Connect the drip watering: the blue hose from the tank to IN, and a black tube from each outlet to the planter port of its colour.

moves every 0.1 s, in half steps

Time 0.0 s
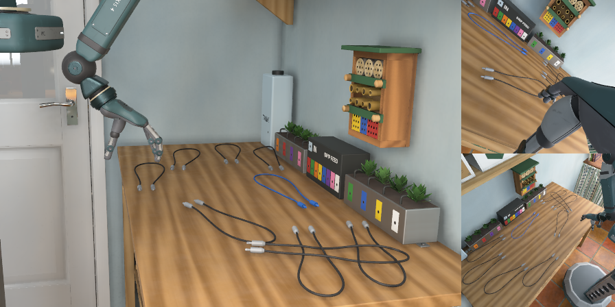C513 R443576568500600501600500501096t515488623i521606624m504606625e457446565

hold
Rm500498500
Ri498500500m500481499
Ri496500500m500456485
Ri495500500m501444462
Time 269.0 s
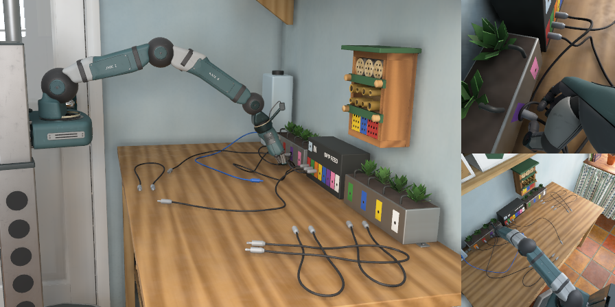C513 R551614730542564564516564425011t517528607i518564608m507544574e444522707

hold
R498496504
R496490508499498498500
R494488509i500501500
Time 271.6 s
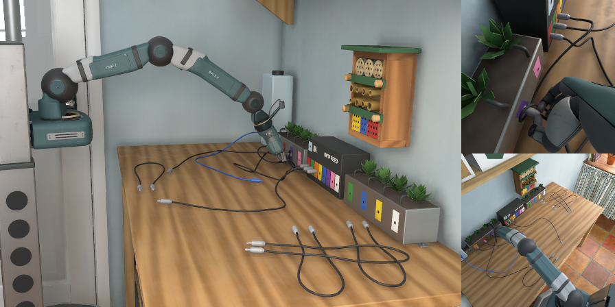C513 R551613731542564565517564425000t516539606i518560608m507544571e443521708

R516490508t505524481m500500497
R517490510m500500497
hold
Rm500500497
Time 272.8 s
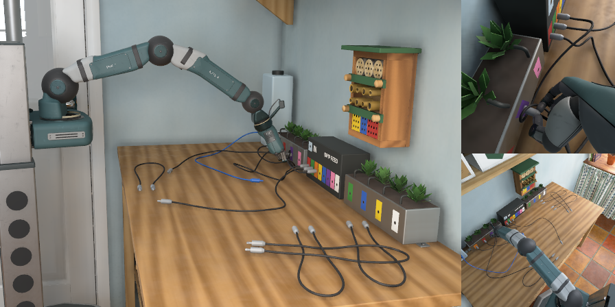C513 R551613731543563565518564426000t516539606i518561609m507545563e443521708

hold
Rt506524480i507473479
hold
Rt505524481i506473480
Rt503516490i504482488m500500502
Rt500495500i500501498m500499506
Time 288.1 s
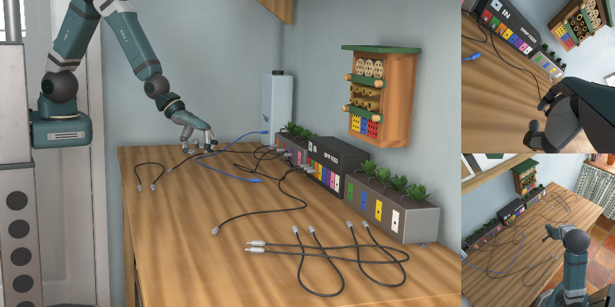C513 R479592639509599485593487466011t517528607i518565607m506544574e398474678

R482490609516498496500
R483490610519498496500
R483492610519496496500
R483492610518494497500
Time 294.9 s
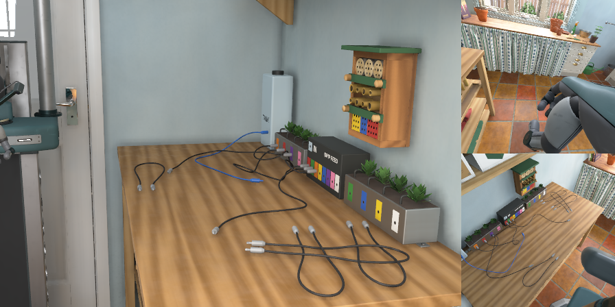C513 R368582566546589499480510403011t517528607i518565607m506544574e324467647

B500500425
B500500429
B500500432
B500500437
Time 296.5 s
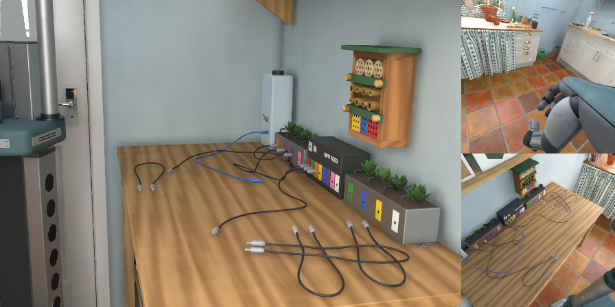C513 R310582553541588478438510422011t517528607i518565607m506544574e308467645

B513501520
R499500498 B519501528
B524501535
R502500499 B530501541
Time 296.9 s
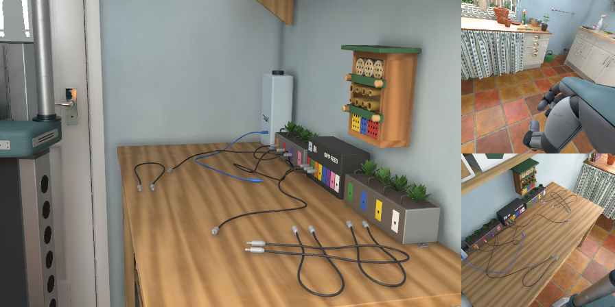C513 R318582546543588481443509418011t517528607i518565607m506544574e309466638

B534502548
B539502555
B543503560
R500500500 B547503565
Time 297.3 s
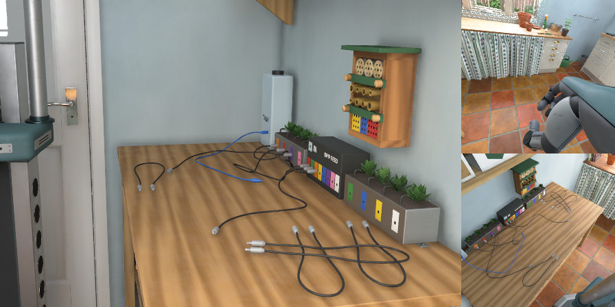C513 R341582531545588489459510409011t517528607i518565607m506544574e314466622

B550503571
R501500502 B554504575
R503500500 B556504580
B558505582
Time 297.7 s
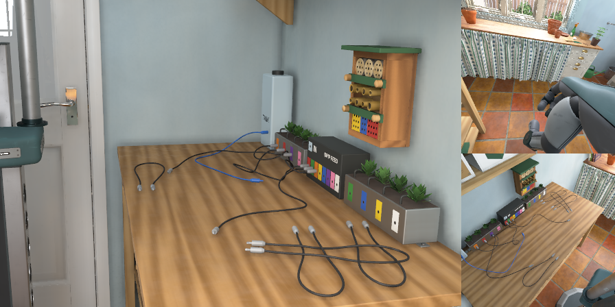C513 R372582518547588499480510402011t517528607i518565607m506544574e326466602

B559505583
B561505585
B561505585
B561505586
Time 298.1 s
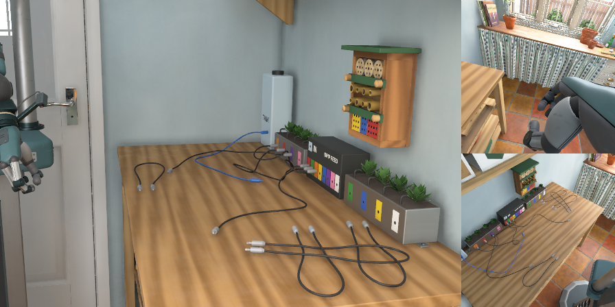C513 R409582513545588511505510401011t517528607i518565607m506544574e343466583

B560505586
B559505584
B558505582
B556505578
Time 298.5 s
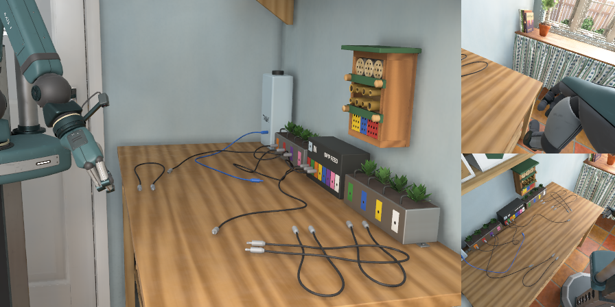C513 R446582517541588522530510405011t517528607i518565607m506544574e365466569

B553505574
B549504569
B546504563
B542503558
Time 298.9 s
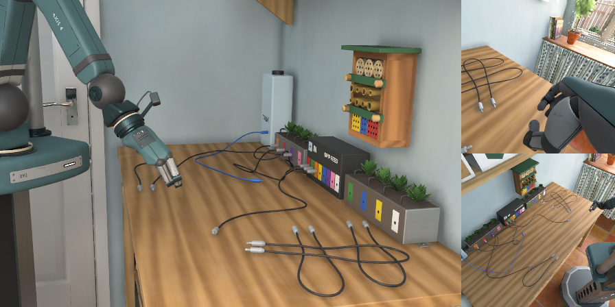C513 R475582528536588530549510413011t517528607i518565607m506544574e386466561

B538503552
B533503544
R497498500 B529502537
B524502528
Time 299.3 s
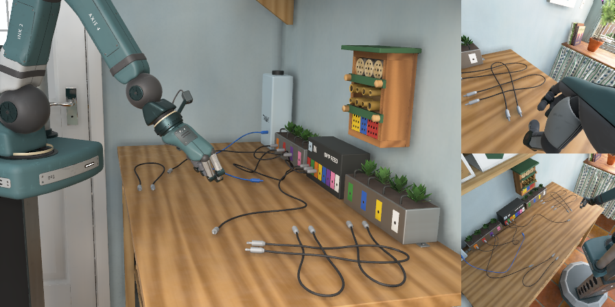C513 R493582538531588534560510421011t517528607i518565607m506544574e401466559

R499500498 B518501520
B512501513
B506501507
hold
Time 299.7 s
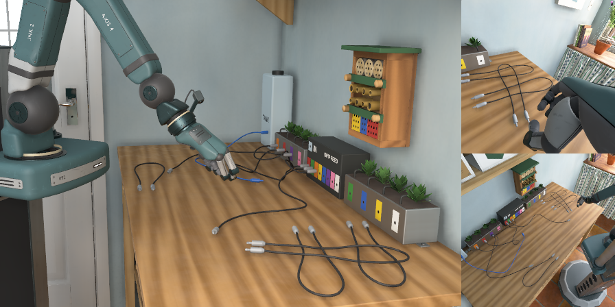C513 R498582540530588535563510423011t517528607i518565607m506544574e407466558

hold
hold
hold
hold
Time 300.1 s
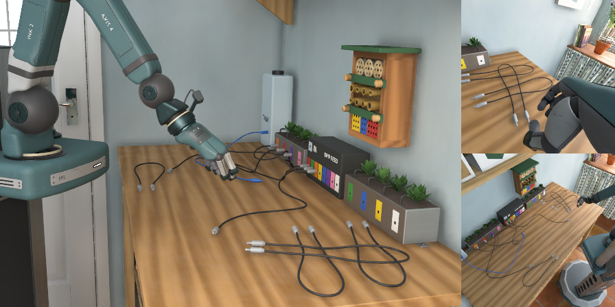C513 R498582540530588536563510423011t517528607i518565607m506544574e407466558

hold
hold
hold
B500500500
B501500507
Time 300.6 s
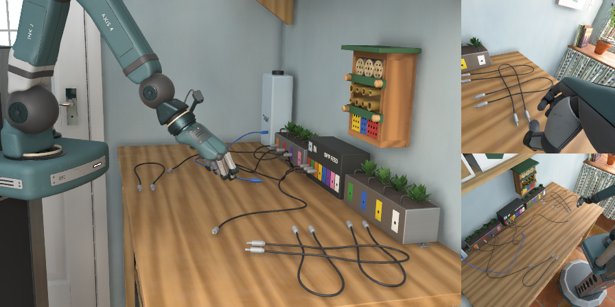C513 R498582541530588536563510423011t517528607i518565607m506544574e407466558

B502500520
B504500537
R501500502 B505500550
B507500561
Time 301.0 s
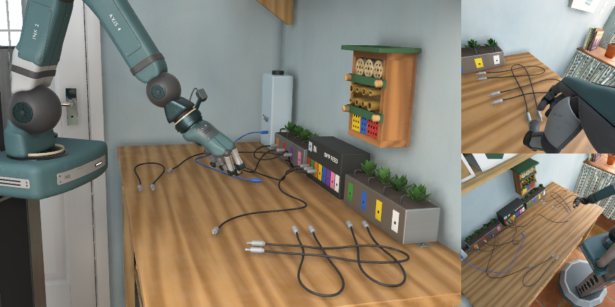C513 R501582550527588538568510428011t517528607i518565607m506544574e409466561

R501500502 B507500568
B508500571
R498500501 B507501572
B507501568
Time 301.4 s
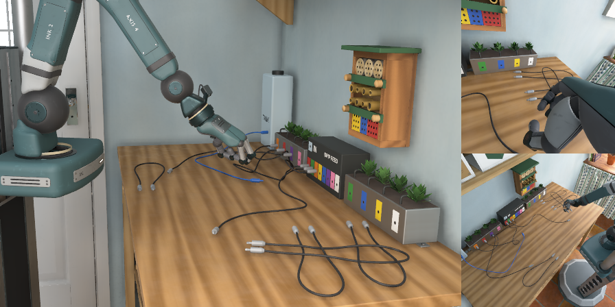C513 R505582578518588543583510445011t517528607i518565607m506544574e414466568

B506500561
B505500549
B503500536
B501500520
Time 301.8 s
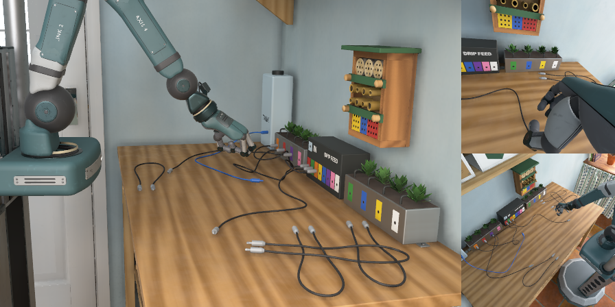C513 R505582596512588545590510457011t517528607i518565607m506544574e416466573

R500500497
hold
hold
hold
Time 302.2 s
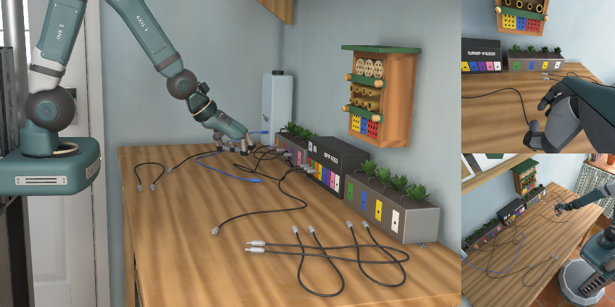C513 R505582598511588545591510459011t517528607i518565607m506544574e416466573

R497506492508514511500t500501499 B500500500
R495512486517530524500i500499500
R493518480523546535500
R491520477525556541500
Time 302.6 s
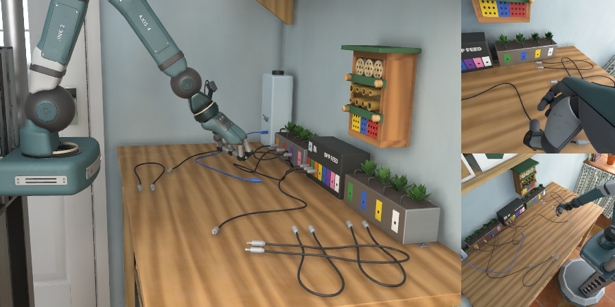C513 R503584596508585553579527444010t517529606i518565607m506544574e417467573

R487522472523564545500
R489522471521568546500
R489524471517570547500
R490522473511570546500
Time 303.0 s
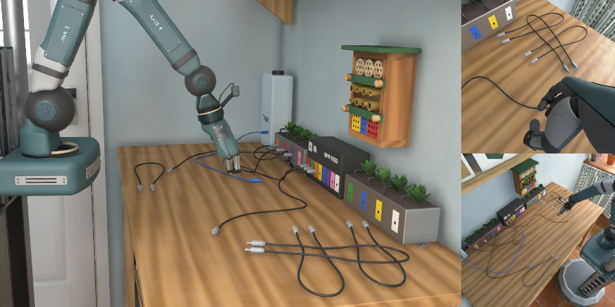C513 R501589591509578561531556424010t517529606i518565607m506544574e423469573

R489522471507572544500
R489524471502572543500
R490524473496572542500
R491524474493570542500
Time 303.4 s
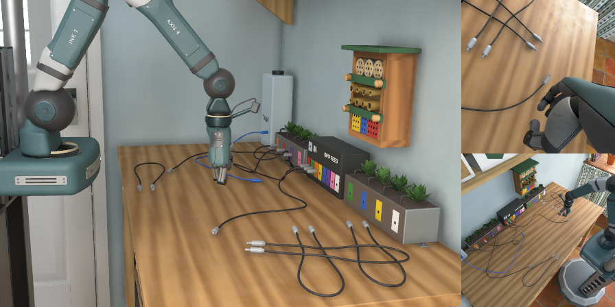C513 R499593585515581557472559424010t517529606i518565607m506544574e432472573

R490524475488566541500
R488526477484564539500
R491528477480562537500
R493530476477558534500
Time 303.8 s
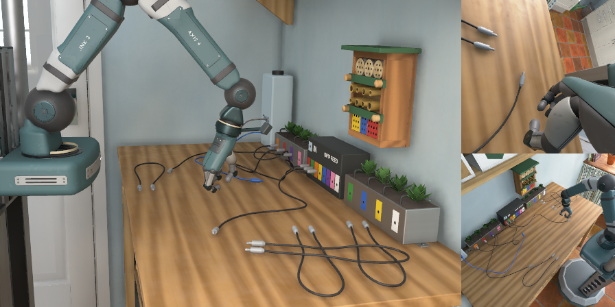C513 R497599579514591540426536443010t517529606i518565607m506544574e444479573

R490532473476554532500
R488536469475550530500
R488544467479542525500
R488550467482536520500
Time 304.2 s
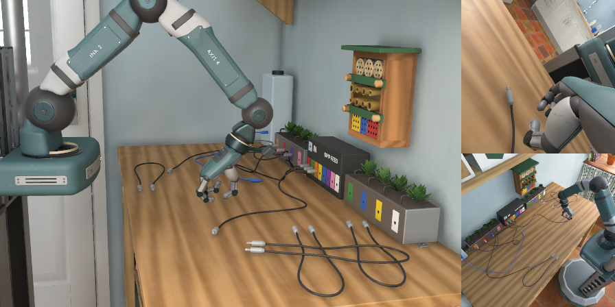C513 R495606573506597522406513468010t517529606i518565607m506544574e456489571

R488546467486528515500
R490538473489522513500
R494522485495512506500
hold
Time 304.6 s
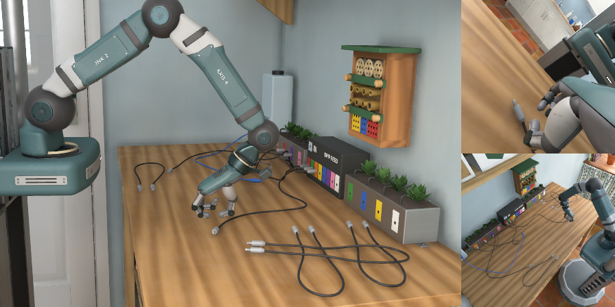C513 R492615566498599512401500486010t517529606i518565607m506544574e462496568

hold
hold
R500500500500500500500
hold
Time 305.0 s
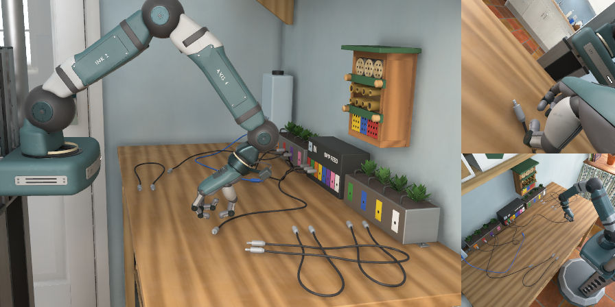C513 R492615566498599512401500486010t517529606i518565607m506544574e462496568

R503508493500502500500
R506524481500506500500
R506536478500508500500
R504540485
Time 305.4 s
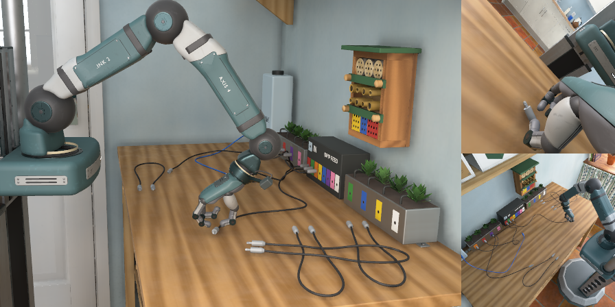C513 R493620562498599512401500490010t517529606i518565607m506544574e464499566

R501528494
R500514500
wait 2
R500502500
R500504500i499501501
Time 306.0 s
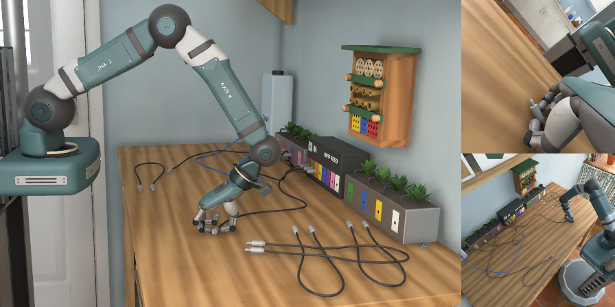C513 R493623562499599512401500490010t517529606i518564607m506544574e466502566

R500506500
hold
R500504500i499501502
Rt500500501
Rt500504501i500497502
Ri500496501
Rt500505500
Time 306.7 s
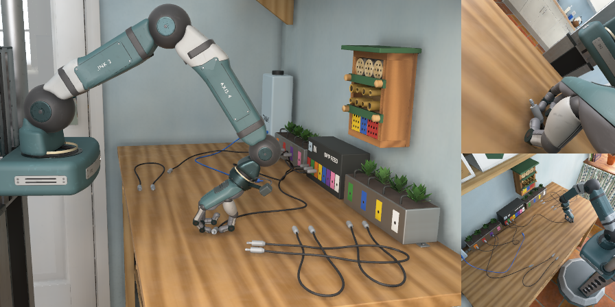C513 R493623562499599512401500490006t517532607i518562607m506544574e466502566

Ri500496501
Ri500496501
Rt500497500i500500501
Rt501501498i501497499m500500499
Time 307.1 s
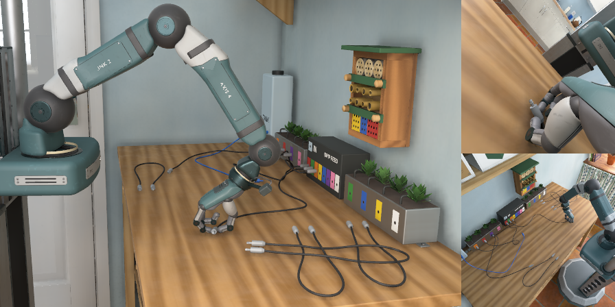C513 R493623562499599512401500490005t517533607i518560607m506544574e466502566

Rt501506496i501494497m500500497
R502504499502498499500t501511495i502490496
R502500499509490491500t501509496m500500497
R502494499517478483500m500500497
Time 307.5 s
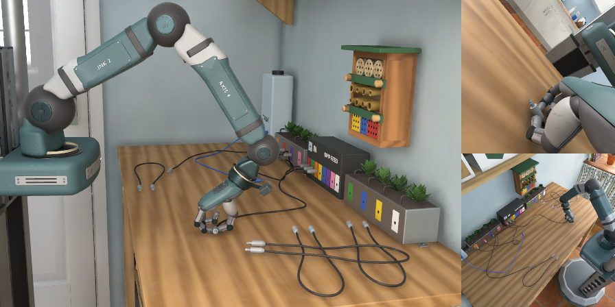C513 R493623562500599514401502487001t518535605i519558606m506544571e466501566

R503488500523466474500t501508497i501492497m500500497
R503484500527456469500t501509496i501491496m500500497
R502482503525450467500m500500497
R503484505524446468500t501506497i501493497m500500497
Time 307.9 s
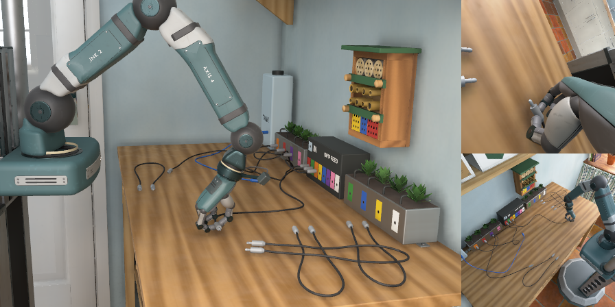C513 R494620564514592536414530458000t518536605i518558607m506544567e458492565

R506486505521444468500t501503499i501496499m500500497
R507488507517442466500m500500497
R507488507513442466500i501496498m500501498
R507490507509442469500m500501498
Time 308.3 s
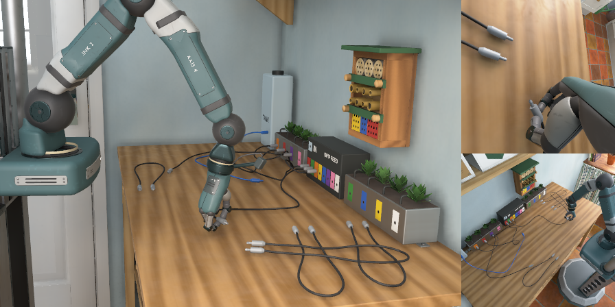C513 R496617566516583553448553433002t518535606i519558608m506544563e451485564

R507494507507440468500
R507498507502440469500
R509498506499440468500
R509500506495440469500
